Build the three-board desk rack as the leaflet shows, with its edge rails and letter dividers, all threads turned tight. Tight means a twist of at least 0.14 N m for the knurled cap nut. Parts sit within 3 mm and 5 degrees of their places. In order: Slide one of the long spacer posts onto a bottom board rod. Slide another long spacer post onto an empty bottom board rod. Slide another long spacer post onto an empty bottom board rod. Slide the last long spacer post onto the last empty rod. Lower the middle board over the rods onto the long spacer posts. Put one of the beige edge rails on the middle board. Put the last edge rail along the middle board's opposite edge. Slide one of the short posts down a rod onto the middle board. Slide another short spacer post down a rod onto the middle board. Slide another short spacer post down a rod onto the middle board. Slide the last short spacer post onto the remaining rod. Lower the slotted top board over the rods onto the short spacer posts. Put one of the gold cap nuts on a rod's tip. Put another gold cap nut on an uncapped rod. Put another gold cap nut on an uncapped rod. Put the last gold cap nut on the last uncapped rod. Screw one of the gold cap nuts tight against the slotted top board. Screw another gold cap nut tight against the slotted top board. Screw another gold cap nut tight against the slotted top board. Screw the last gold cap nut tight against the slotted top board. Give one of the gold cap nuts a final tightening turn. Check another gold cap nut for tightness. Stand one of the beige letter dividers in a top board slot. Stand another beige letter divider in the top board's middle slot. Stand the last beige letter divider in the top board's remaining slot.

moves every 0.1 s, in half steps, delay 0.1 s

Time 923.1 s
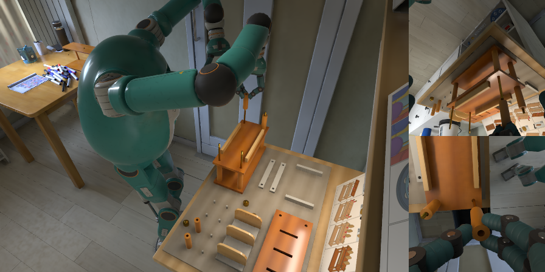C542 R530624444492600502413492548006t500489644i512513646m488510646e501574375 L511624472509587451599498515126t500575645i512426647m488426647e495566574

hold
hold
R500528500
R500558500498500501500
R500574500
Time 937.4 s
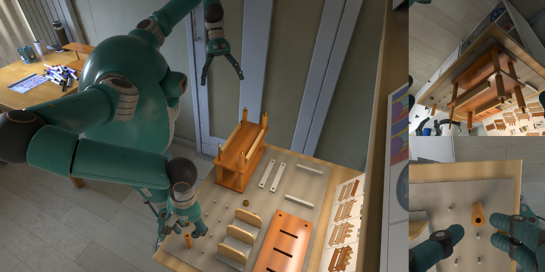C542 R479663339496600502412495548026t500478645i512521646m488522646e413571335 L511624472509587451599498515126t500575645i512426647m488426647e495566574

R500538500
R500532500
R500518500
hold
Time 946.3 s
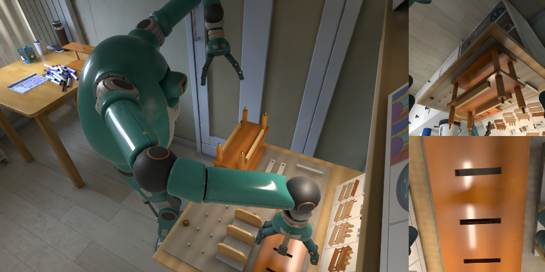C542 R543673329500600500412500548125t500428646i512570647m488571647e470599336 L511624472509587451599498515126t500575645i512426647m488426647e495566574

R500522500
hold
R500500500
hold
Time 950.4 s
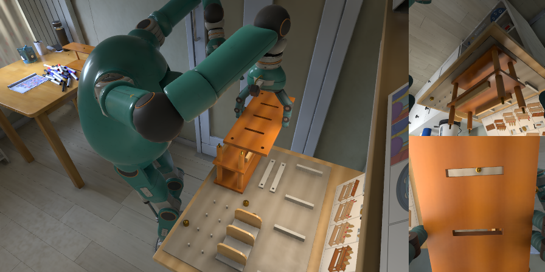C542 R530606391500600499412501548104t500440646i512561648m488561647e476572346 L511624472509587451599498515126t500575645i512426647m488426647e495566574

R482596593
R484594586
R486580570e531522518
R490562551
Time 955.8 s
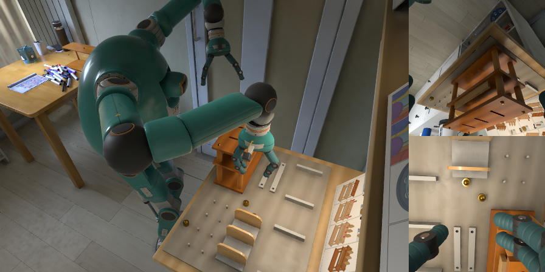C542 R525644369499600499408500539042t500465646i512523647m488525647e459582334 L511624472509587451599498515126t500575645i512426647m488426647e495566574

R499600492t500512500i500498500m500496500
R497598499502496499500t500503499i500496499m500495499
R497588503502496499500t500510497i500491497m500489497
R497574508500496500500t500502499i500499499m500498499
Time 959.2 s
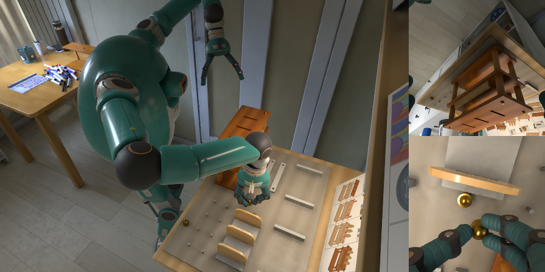C542 R526668364498600500400498506008t500487644i512512646m488513646e461590333 L511624472509587451599498515126t500575645i512426647m488426647e495566574

R518438491498400501500
R519436527499398498500
R518438553500398500500e527486513
R518438570498398501500e538484520
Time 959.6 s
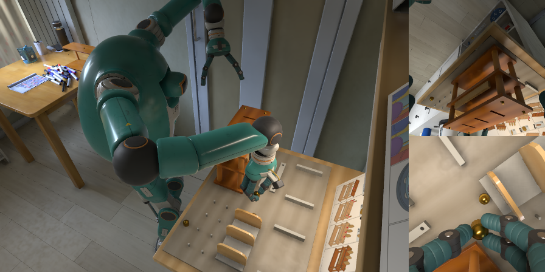C542 R530654368499600499422499437008t500487644i512512646m488513646e464587335 L511624472509587451599498515126t500575645i512426647m488426647e495566574

R518438575498400501500e544484524
R519438576500398500500
R518440575500398500500
R518436575499400498500
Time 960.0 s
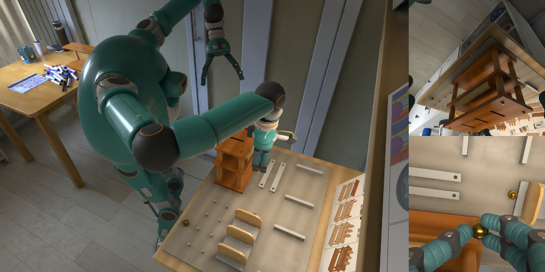C542 R534641384500600498486498401008t500487644i512512646m488513646e473585340 L511624472509587451599498515126t500575645i512426647m488426647e495566574

R517438577500398500500
R518446581500398500500
R521458582500400500500
R521472588500398500500e556494551
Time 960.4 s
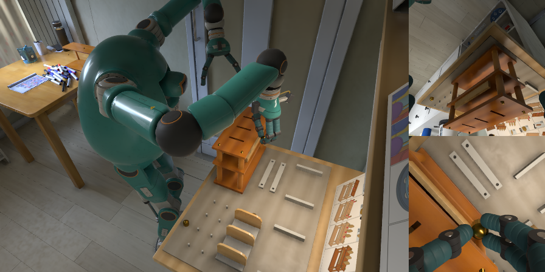C542 R538629401501600498558498418008t500487644i512512646m488513646e485583349 L511624472509587451599498515126t500575645i512426647m488426647e495566574

R523486592499398498500e556496556
R521496595499398498500
R523500594500400500500
R523504592500400500500
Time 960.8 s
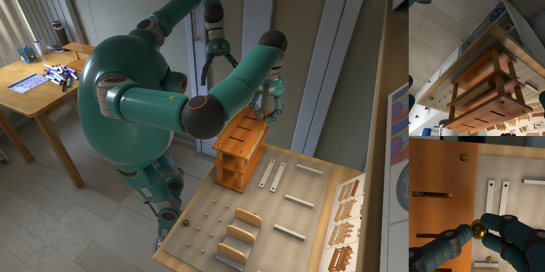C542 R542627421501600499598499480008t500487644i512512646m488513646e497584362 L511624472509587451599498515126t500575645i512426647m488426647e495566574

R520508585501404497500
R514518559501424497500
R508526531499448498500
R502522510500472500500
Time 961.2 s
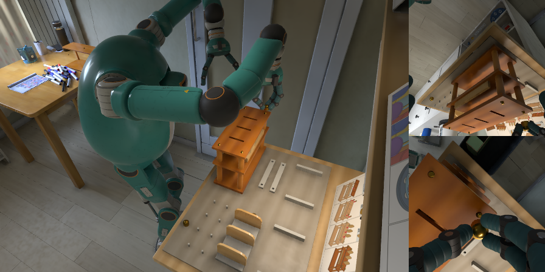C542 R545631434502600500593498536008t500487644i512512646m488513646e504587372 L511624472509587451599498515126t500575645i512426647m488426647e495566574

hold
hold
hold
R500502500499466498500
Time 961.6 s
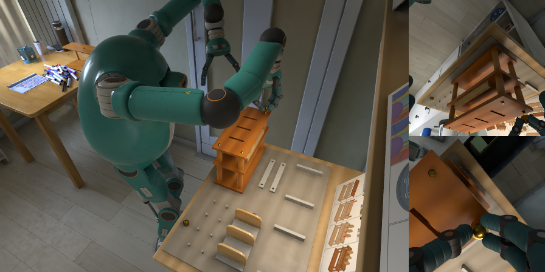C542 R545632434501600501592498540008t500487644i512512646m488513646e504587372 L511624472509587451599498515126t500575645i512426647m488426647e495566574

R502504499499434498500
R501506497499432498500
R499508498497448499500
R500510500497472499500
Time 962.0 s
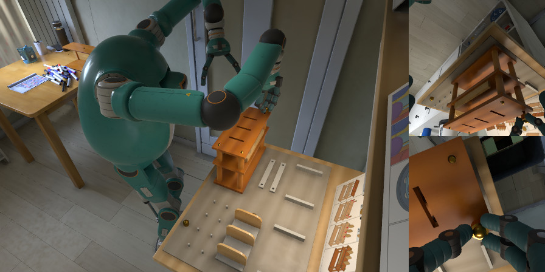C542 R545633434502600501566498575008t500487644i512512646m488513646e504589372 L511624472509587451599498515126t500575645i512426647m488426647e495566574

R500510500
R500506500
hold
R500504500501500502500
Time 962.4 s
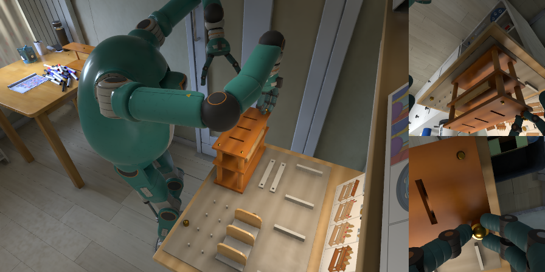C542 R545634434502600501563498578008t500487644i512512646m488512646e504589372 L511624472509587451599498515126t500575645i512426647m488426647e495566574

hold
R500504500500500500500
hold
R500504500500510500500
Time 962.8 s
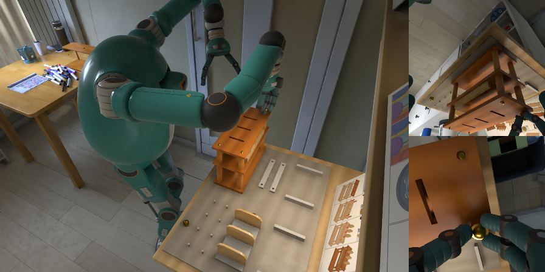C542 R545634434502600501562498578008t500487644i512512646m488512646e504590372 L511624472509587451599498515126t500575645i512426647m488426647e495566574

R499504503501550502500
R499502503501594502500e499488503
R499502503501618502500
R499502503501624502500
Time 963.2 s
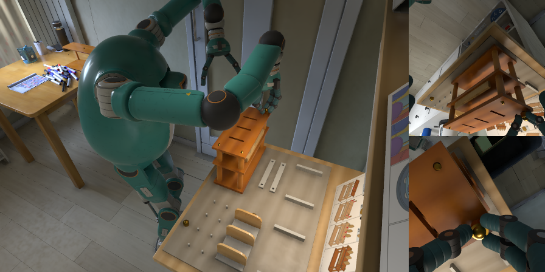C542 R545634435502600500595498532008t500487644i512512646m488512646e504588372 L511624472509587451599498515126t500575645i512426647m488426647e495566574

R499502503501624502500
R499502503501624502500
R501502502501622502500
R501502502501622502500
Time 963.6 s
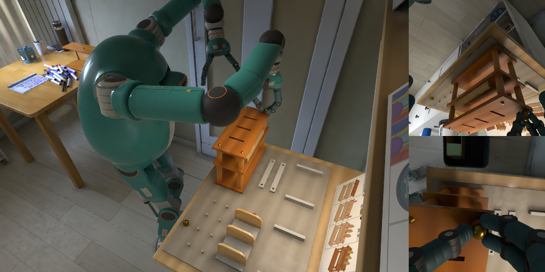C542 R545634435501600498584498446008t500487644i512512646m488512646e504586373 L511624472509587451599498515126t500575645i512426647m488426647e495566574

R501502502501622502500
R501502502500620500500e500486504
R500502500500622500500
R500502500501622502500
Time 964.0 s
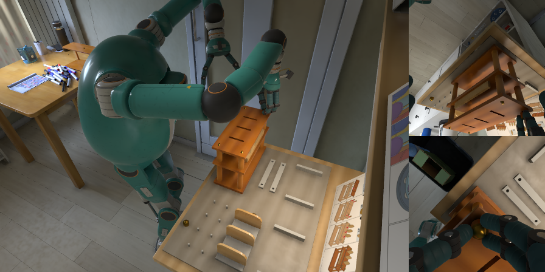C542 R546634435500600498510498401008t500487644i512512646m488512646e504584374 L511624472509587451599498515126t500575645i512426647m488426647e495566574

R502502499501620502500
R502502499501622502500
R499502498503622501500
R499502498503622501500
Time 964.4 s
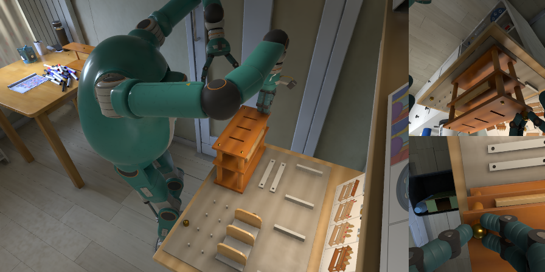C542 R546634435498600499429498430008t500487644i512511646m488512646e504583374 L511624472509587451599498515126t500575645i512426647m488426647e495566574

R499502498501620502500
R499502498501620502500e494484496
R499502498501622502500
R499502498501622502500
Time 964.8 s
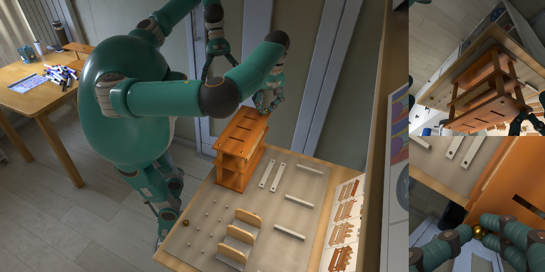C542 R546634435498600501401498511008t500487644i512511646m488512646e503580373 L511624472509587451599498515126t500575645i512426647m488426647e495566574

R497502499501622502500
R497502499503622501500
R497502499503620501500
R497502499501622502500
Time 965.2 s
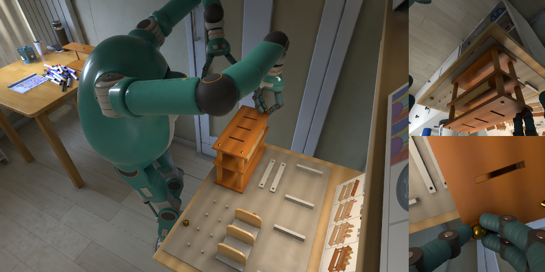C542 R546634434500600502447498585008t500487644i512511646m488512646e501578372 L511624472509587451599498515126t500575645i512426647m488426647e495566574

R498502501501622502500
R498502501501614502500e494480500
R498502501500572500500
hold
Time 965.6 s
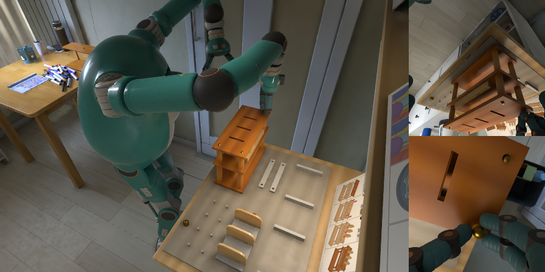C542 R546634434501600501518498598008t500487644i512511646m488512646e500574372 L511624472509587451599498515126t500575645i512426647m488426647e495566574

R500502500500504500500
hold
Rt500508498i500494498m500493498
Rt500503499i500498499m500498499
Rt500499500i500501500m500501500
Rt500498500i500502500m500502500
Rt500497500i500503500m500503500
Rt500496500i500505500m500504500
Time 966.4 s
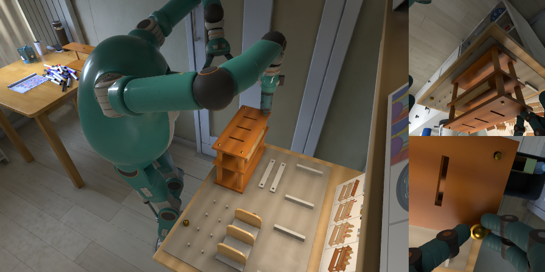C542 R545634434501600501520498598012t500484645i512513646m488515646e500574372 L511624472509587451599498515126t500575645i512426647m488426647e495566574

Rt500494500i500508500m500506500
Rt500496500
Ri500504501
Rt500499501
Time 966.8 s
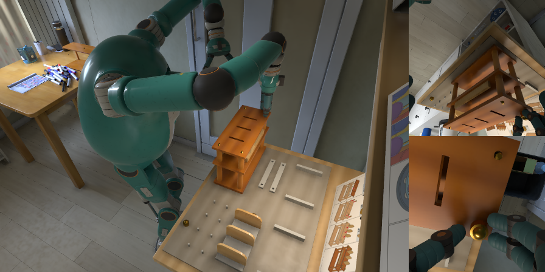C542 R545634434501600501520498598024t500479645i512520646m488520646e500574372 L511624472509587451599498515126t500575645i512426647m488426647e495566574

R500494500m500501501
R499470498
R493444494500496500500
R471438470500480500500
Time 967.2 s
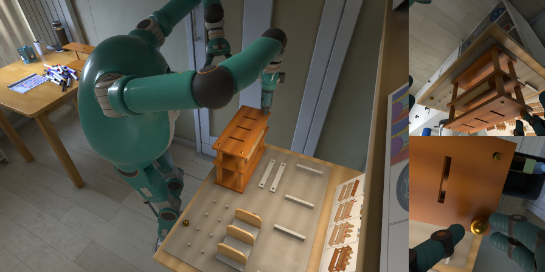C542 R545628434501600501519498598025t500479646i512521647m488521647e499572372 L511624472509587451599498515126t500575645i512426647m488426647e495566574

R446446444500462500500
R427456423500450500500
R419462413500446500500
R415478408501444502500
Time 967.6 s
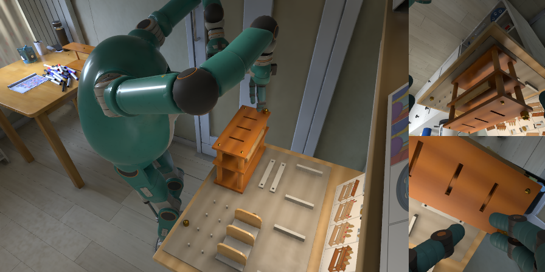C542 R531618418502600502486498599025t500479646i512521647m488521647e486568356 L511624472509587451599498515126t500575645i512426647m488426647e495566574

R413494407499442503500
R412504405498442501500
R415516408498442501500
R419542413498440501500
